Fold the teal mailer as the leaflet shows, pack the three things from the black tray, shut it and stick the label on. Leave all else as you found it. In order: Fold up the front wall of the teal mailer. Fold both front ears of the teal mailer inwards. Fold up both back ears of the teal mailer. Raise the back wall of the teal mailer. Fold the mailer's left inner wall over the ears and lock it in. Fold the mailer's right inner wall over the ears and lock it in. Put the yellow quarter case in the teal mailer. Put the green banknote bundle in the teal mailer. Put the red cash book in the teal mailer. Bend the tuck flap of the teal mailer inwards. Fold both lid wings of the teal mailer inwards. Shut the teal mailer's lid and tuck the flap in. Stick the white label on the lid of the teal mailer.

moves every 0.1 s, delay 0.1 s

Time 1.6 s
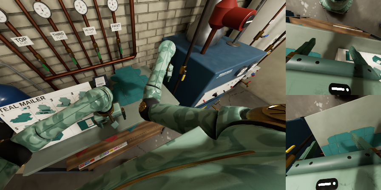C551 R530607360500600500408500461110e510581296 L463620300499600500408500460110e405578258 E476551

hold
B498498499
B495493497
B490486495
L503499499 B484479493
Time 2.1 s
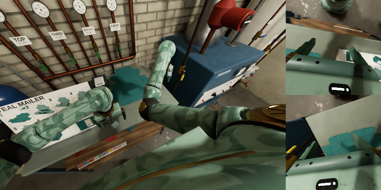C551 R531607359501600500408501461110e510581296 L463620300500600500408500460110e406578258 E476551

R503500499 B479473491
B476469489
B474466487
B474466487
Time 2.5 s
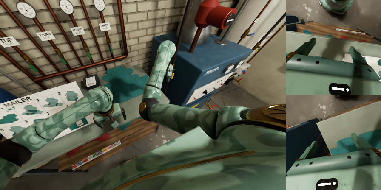C551 R531607359500600500408500461110e510581296 L463620300499600500408500460110e405578258 E476551

B474466488
B474467488
B477470489
B480474491
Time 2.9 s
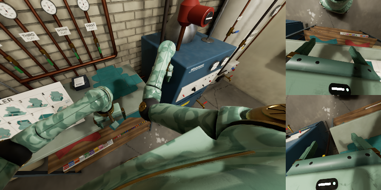C551 R530607359500600500408500461110e509581297 L463620300499600500408499460110e405578258 E476551

L499500500 B485480493
B490487495
B496494498
hold
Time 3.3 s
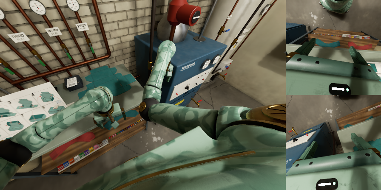C551 R530607360500600500408500461110e509581297 L462620300499600500408499460110e405578258 E476551

hold
hold
hold
hold
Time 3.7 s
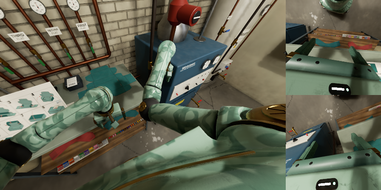C551 R530607359500600500408500461110e510581296 L463620300499600500408500460110e405578258 E476551

L500500500
L499500502501500500500
L498500506503499500500e498498500
L498501509505499501500e497496501
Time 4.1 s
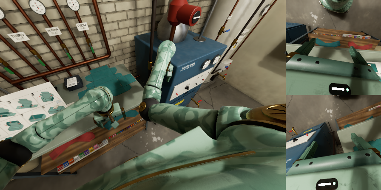C551 R530607359500600500408500461110e510581296 L462620301499600502409500459110e405578258 E476551

L497501513507499501500e497496501
L495501517508499500500e496495501
L494500521510499500500e495494500
L493499526513500501500e494493501
